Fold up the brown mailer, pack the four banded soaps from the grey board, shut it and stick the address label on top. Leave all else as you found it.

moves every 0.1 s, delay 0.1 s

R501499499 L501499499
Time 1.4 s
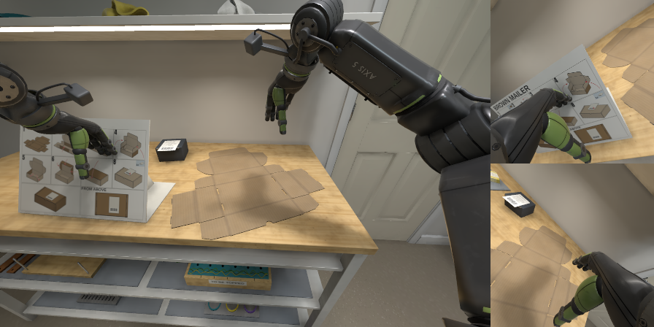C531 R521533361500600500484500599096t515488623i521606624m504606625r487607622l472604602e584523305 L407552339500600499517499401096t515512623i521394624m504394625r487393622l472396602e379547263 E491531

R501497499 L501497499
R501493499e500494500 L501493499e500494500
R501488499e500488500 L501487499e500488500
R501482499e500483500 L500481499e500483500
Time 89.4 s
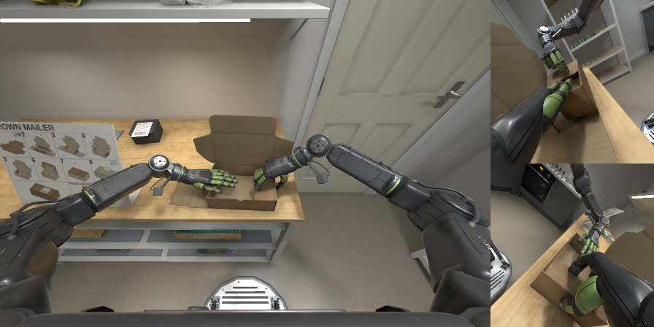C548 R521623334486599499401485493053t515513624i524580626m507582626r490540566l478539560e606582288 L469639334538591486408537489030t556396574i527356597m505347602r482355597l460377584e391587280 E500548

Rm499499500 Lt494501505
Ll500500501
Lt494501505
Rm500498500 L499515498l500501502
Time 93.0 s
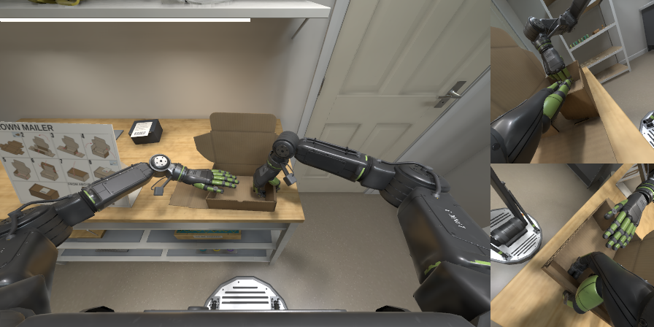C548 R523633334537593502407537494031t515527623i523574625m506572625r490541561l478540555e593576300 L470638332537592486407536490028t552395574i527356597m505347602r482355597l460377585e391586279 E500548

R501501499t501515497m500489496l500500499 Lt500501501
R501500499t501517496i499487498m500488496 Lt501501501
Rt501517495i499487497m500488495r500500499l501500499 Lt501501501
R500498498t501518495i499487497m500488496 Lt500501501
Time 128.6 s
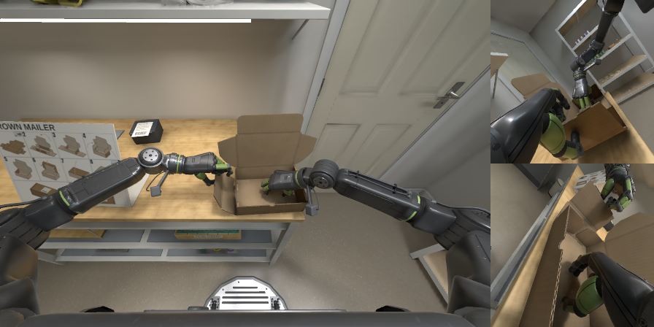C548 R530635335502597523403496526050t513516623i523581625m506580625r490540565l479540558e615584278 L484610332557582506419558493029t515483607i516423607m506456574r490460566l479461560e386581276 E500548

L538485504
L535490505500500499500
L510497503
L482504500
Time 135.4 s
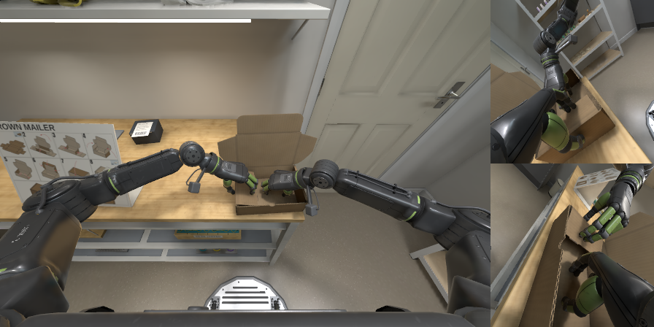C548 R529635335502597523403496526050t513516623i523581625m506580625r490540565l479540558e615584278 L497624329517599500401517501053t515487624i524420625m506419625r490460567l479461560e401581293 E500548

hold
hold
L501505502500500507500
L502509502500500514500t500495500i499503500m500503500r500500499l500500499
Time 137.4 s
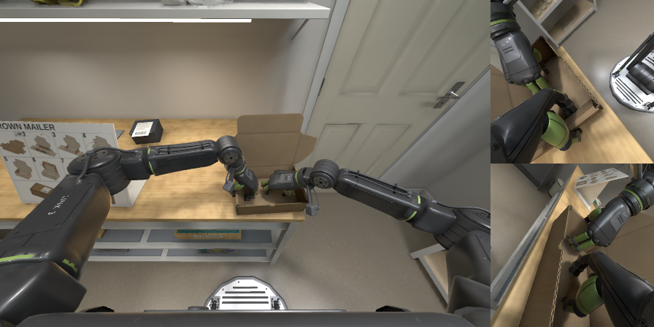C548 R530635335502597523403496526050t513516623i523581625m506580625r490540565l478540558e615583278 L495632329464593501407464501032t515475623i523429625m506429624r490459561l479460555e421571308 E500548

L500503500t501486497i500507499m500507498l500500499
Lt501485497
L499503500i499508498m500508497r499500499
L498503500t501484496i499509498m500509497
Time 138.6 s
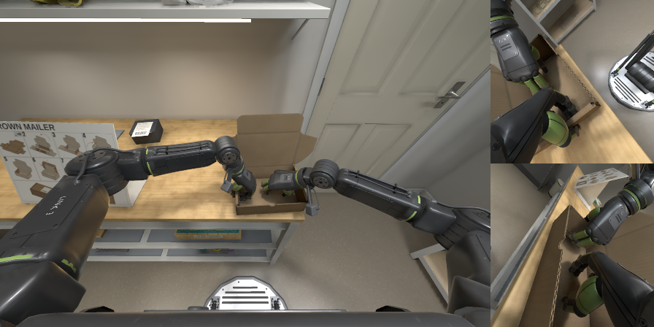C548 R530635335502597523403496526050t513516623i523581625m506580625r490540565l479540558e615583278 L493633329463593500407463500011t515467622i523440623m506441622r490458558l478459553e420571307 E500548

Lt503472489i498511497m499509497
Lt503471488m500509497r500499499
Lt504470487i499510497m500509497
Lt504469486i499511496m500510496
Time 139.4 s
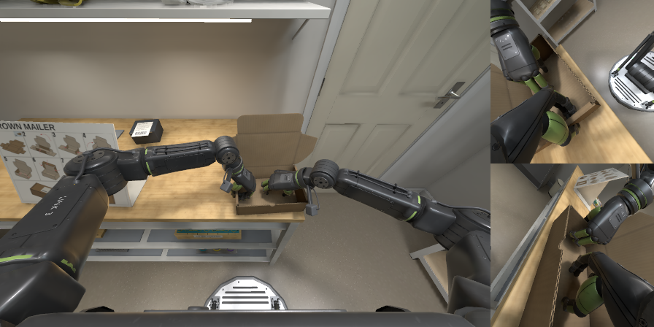C548 R530635335502597523403496526050t513516623i523581625m506580625r490540565l479540558e615583278 L493633329463593500407463500006t515465623i523444623m506444622r490457556l478458551e420571307 E500548

hold
hold
L503501501500501500500t502475489i499506497m500508496r500499499
L501499501500501498500t501482494i500503499m500504498
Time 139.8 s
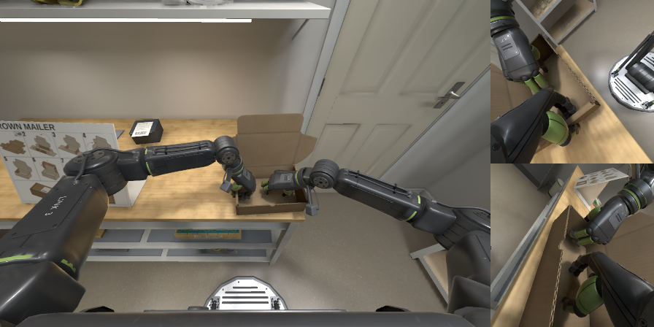C548 R530635335502597523403496526050t513516623i523581625m506580625r490540565l479540558e615583278 L493633329463593500407463500006t515465623i523444623m506444622r490457556l478458551e419571307 E500548

L500496501500500493500t501487496i500501500m500503499
L500493501499500488500t500490497i500500501m500502498
L500491501499500485500t500493498m500501499
L498491502500500484500t500494498i500499500m500499500
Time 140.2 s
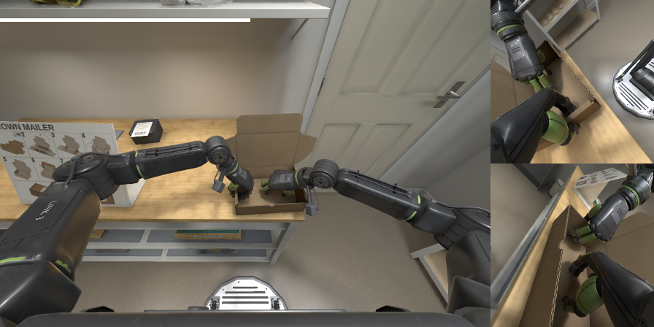C548 R529635334502597523403496526050t513516623i523582625m506580625r490540565l478540558e615583278 L492631329475597500403475501008t515466623i523442625m506445622r490456556l478458551e414572304 E500548

L497492502500500482500t500494499i500499500m500498501
L498494501500500481500t499493499i500501500m500502501
L498496501500500482500t500494499i500503499m500502500
L498497502500500484500t501493498m500500501
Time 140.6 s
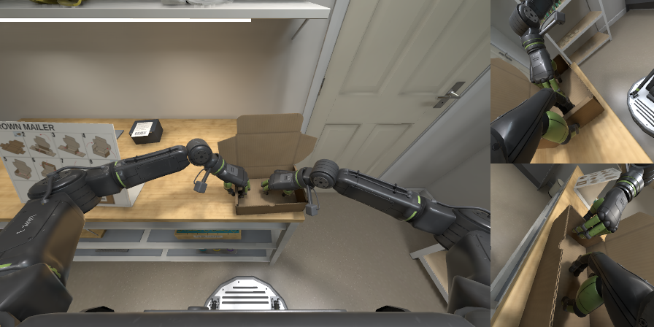C548 R529635334502597523403496526050t513516623i523581625m506580625r490540565l479540558e615583278 L492629329501600500400501501008t514465624i523442625m506443623r490456556l478458551e404577297 E500548

L499498502499500490500m500500501
Li499502500m500501500r500501500
L501499502500500500500r500501501
Ll500501501
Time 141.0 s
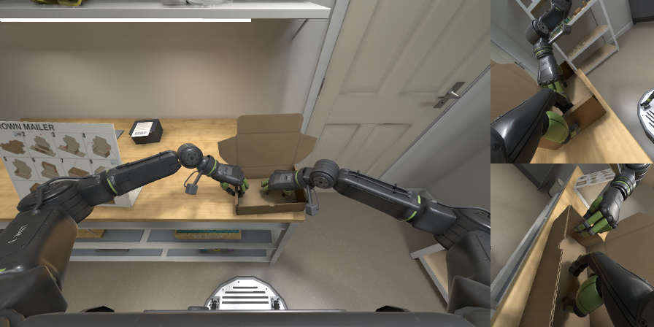C548 R530635334502597523403496526050t513516623i523581625m506580625r490540565l478540558e615583278 L492628329513599500401513501008t515465624i523442625m506443624r490457556l478458551e400580292 E500548

L501500501t501492498i500503499m500502499
L501503501t501486495i499506498m499505498
L501506501t502482493i499508497m499507496
L501508501
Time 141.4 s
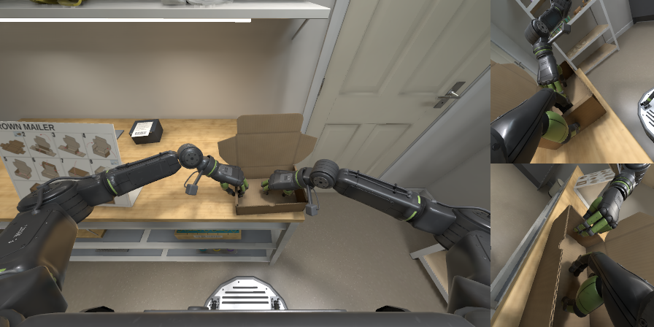C548 R529635335502597523403496526050t513516623i523581625m506580625r490540565l478540558e615583278 L492629329513599500401513501006t515464624i523443625m506444624r490457557l478459552e400581292 E500548

L501510501t501482493l500499499
L501513501t501482494m500506498r500500499
L501516501
L500518501m500505498
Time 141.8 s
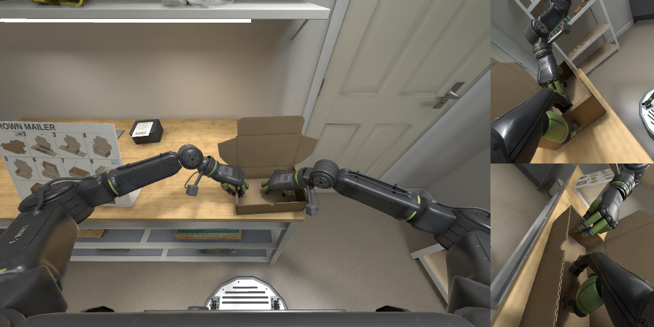C548 R530635335502597523403496526050t512516623i523581625m506580625r490540565l478540558e615584278 L492629330513599502401513501005t516464624i523444624m506445623r490457556l478458551e400581293 E500548

L500519501
L500520501
R506521500 L500521501
hold
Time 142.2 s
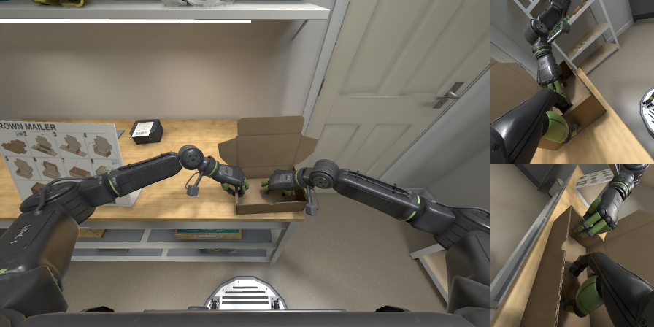C548 R530635335502597523403496526050t512516623i522581625m506580625r490540565l478540558e615584279 L493630330513599503401513502005t516465624i523445624m506446623r490456555l478458551e401581293 E500548

hold
L500515501t501485495i499504498m500503499
L500511501t500495499i500501500m500501500
L500507501t500501500i500499500m500499500r500500501
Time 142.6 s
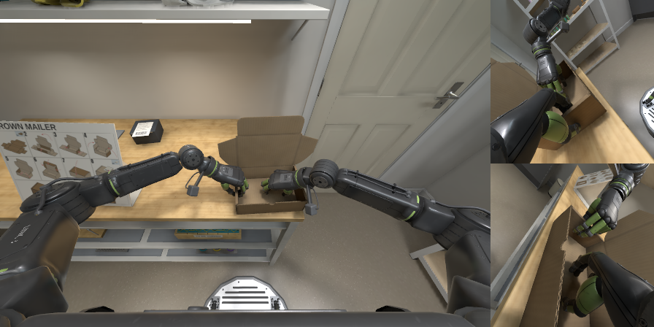C548 R530635336502597523403496526050t512516623i522581625m506580625r490540565l479540558e615584279 L492630331513599503401513502005t516465624i523445624m506446623r490456555l478458551e401581294 E500548

R507521499 L500503501t500503500i500497500m500497500
L500501501t500505500i500495500m500495500
R507520499 L500499501t500517500i500482501m500482502r500503503l501502503
Lt499520500i500479501m500478502r500504506l501503505
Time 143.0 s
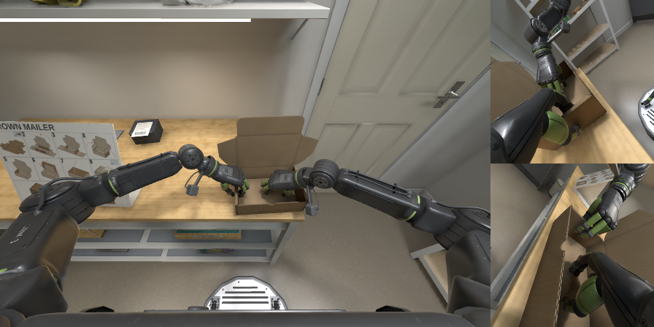C548 R529635335502597523403496526050t513516623i523581625m506580625r490540565l478540558e615584278 L492629329512599501401512501015t516470624i523440624m506441623r490457556l478458551e400581292 E500548

L500499501t499514500r500502505l500501503
L500500501i500492500l501501505
Lm500497500r500500503
Lr500500504l501501504
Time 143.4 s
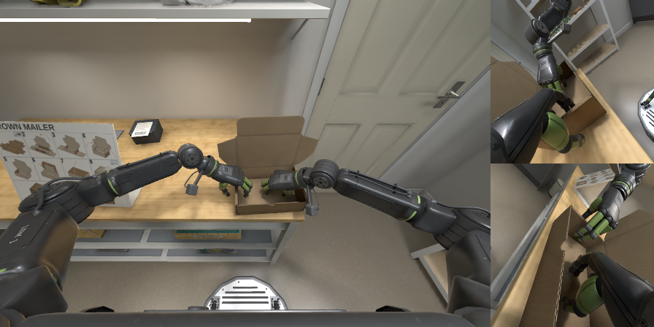C548 R529635334502597523403496526050t513516623i523581625m506580625r490540565l478540558e615583278 L492629329512599500401512501051t515487624i523420625m506421625r490459561l479461556e400581292 E500548

Lr500500505
L501494501498497501500r499500505
L501480501496493502500r499500506
L501469502496489502500r500500502
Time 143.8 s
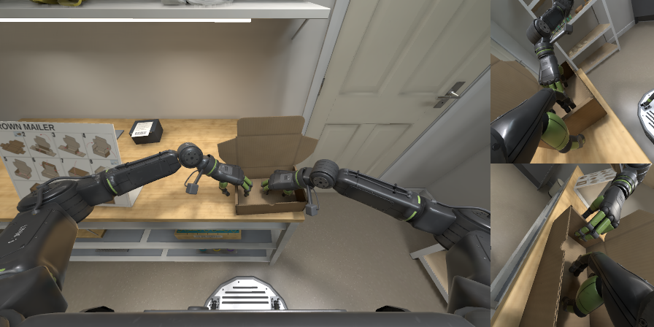C548 R529635334502597523403496526050t513516623i523581625m506580625r490540565l479540558e615583278 L492627329512599499401512498052t515487624i523420625m506420625r490460567l479461559e400580293 E500548

L501465501496488503500r500500499
L498472501494487501500
L492483502492486498500
L486492502491485496500e485494489
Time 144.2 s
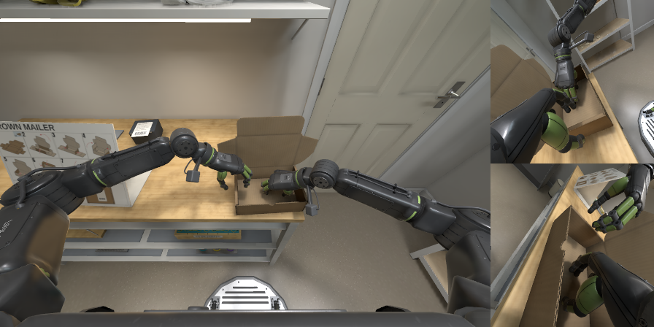C548 R529635334502597523403496526050t513516623i523582625m506580625r490540565l479540558e615583278 L491614329510599494403509478052t515487624i523420625m506420625r490460567l479461559e398574294 E500548

L485495501491484496500
L485495501491484495500
L485495501491485495500
L485495501490485495500
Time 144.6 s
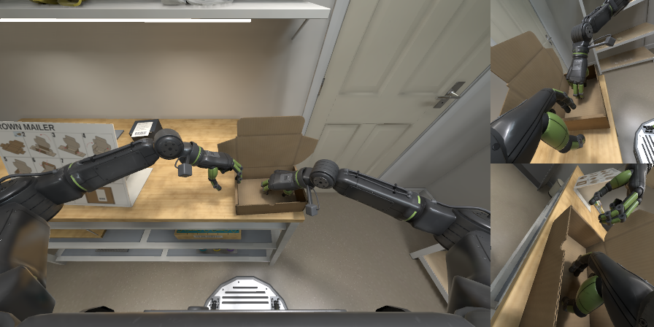C548 R529635335502597523403496526050t513516623i523581625m506580625r490540565l478540558e615583278 L485611328520597485411511455052t515487624i523420625m506420625r490460567l479461559e391572288 E500548

L486495501490484496500
L486495501491484496500
L485495501491484496500
L485496501491485495500
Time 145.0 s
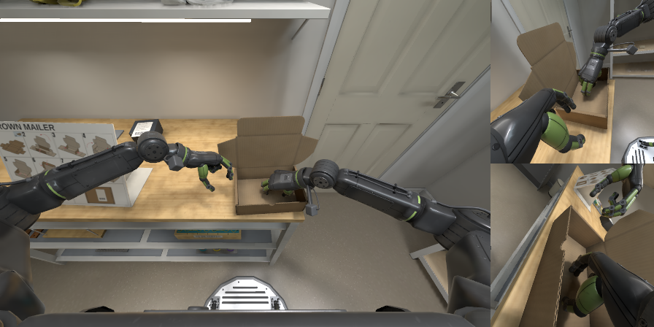C548 R529635335502597523403496526050t513516623i523581625m506580625r490540565l478540558e615584278 L479608328531592478425509434052t515487624i523420625m506420625r490460567l479461559e385571282 E500548

L486496502491485495500
L487496503492485494500
L489495506493485493500
L490496508494485492500
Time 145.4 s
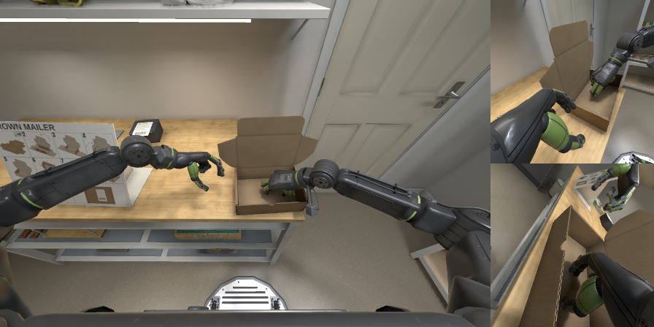C548 R530635335502597523403496526050t513516623i523581625m506580625r490540565l479540558e615584278 L473606328544586475443506418052t515487624i523420625m506420625r490460567l479461559e380569274 E500548

L491497510495485491500
L491498511495484491500
L492497512495484491500
L493497512496485490500e494495490
